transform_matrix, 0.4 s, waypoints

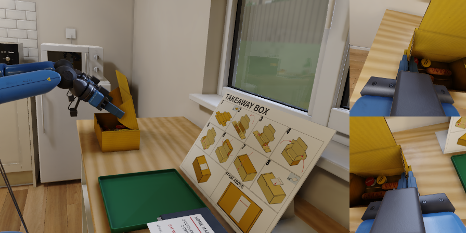R 559 -103 146, 81 3 -58, 5 -100 1, 6. L 558 147 146, 82 -2 -57, -3 -100 -1, 6. Base. Camera 373 -1097 417, 37 89 -26, 93 -36 7
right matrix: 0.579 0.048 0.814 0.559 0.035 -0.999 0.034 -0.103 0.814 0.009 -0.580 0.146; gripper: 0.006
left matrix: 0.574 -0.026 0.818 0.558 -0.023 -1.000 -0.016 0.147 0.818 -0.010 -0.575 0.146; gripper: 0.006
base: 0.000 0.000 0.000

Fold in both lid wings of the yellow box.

right matrix: 0.401 -0.009 0.916 0.550 -0.011 -1.000 -0.005 -0.100 0.916 -0.008 -0.401 0.127; gripper: 0.000
left matrix: 0.398 0.026 0.917 0.548 0.015 -1.000 0.022 0.144 0.917 0.005 -0.398 0.128; gripper: 0.000
